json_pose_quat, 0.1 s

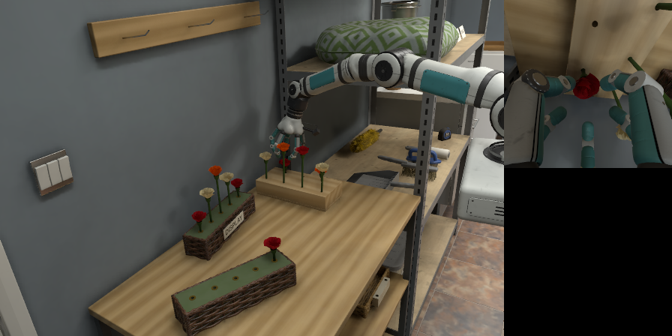R 802 -260 148, 24 12 -96, 70 66 26, 61, tips 0 -39 146, 36 -12 146, 23 31 147, -23 31 146, -37 -12 146. Base. Camera 144 1067 744, 48 -78 -40, -87 -49 -8
{"arm": {"position": [0.802, -0.260, 0.148], "rotation": [0.088, 0.399, 0.906, 0.107], "gripper": 0.061, "thumb": [0.000, -0.039, 0.146], "index": [0.036, -0.012, 0.146], "middle": [0.023, 0.031, 0.147], "ring": [-0.023, 0.031, 0.146], "little": [-0.037, -0.012, 0.146]}, "base": [0.000, 0.000, 0.000]}

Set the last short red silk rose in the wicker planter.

{"arm": {"position": [0.801, -0.260, 0.144], "gripper": 0.062, "index": [0.037, -0.012, 0.147], "ring": [-0.023, 0.031, 0.147]}}
